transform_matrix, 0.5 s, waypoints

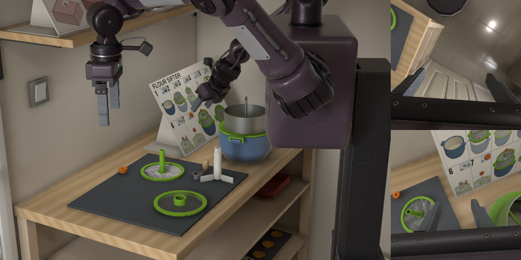R 337 -639 222, 46 -45 -77, -70 -71 0, 54. L 491 145 466, 0 0 -100, 0 100 0, 110. Base. Camera 198 1490 927, 7 -93 -35, -100 -7 0
right matrix: 0.545 -0.704 0.456 0.337 -0.543 -0.710 -0.448 -0.639 0.639 -0.004 -0.769 0.222; gripper: 0.054
left matrix: -1.000 -0.001 -0.001 0.491 -0.001 1.000 0.001 0.145 0.001 0.001 -1.000 0.466; gripper: 0.110
base: 0.000 0.000 0.000

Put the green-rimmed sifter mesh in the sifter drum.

right matrix: 0.385 -0.874 0.298 0.452 -0.690 -0.486 -0.536 -0.519 0.613 0.001 -0.790 0.146
left matrix: -1.000 0.000 -0.002 0.492 0.000 1.000 0.003 0.145 0.002 0.003 -1.000 0.465
